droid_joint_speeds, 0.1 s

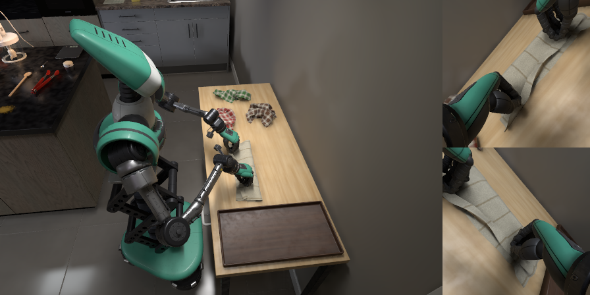R joints 31 43 -50 120 26 -72 41, 440 -95 892, -1 0 -100, 95 30 -1, 0, tips 15 44 124, 21 54 125, 3 50 125, -12 51 122, -28 53 109. L joints 17 39 -38 125 21 -75 33, 414 104 885, -1 -1 -100, -95 31 1, 0, tips 13 -43 124, 17 -51 126, 4 -48 125, -13 -47 122, -28 -49 109. Torso joints 317. Base. Camera 268 -848 1863, 7 71 -70, 99 -10 0

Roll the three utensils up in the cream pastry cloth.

[-0.01, 0.02, -0.02, -0.03, 0.04, 0.09, -0.09, 1.00, 0.000, 0.000, 0.000, 0.000, 0.000, 0.000, 0.000, 0.000, 0.000, 0.000, 0.000, 0.000, 0.000, 0.000, 0.000, -0.01, 0.00, 0.00, -0.01, -0.01, 0.02, 0.00, 1.00, 0.000, 0.000, 0.000, 0.000, 0.000, 0.000, 0.000, 0.000, 0.000, 0.000, 0.000, 0.000, 0.000, 0.000, 0.000, 0.000, 0.000, 0.000, 0.00]
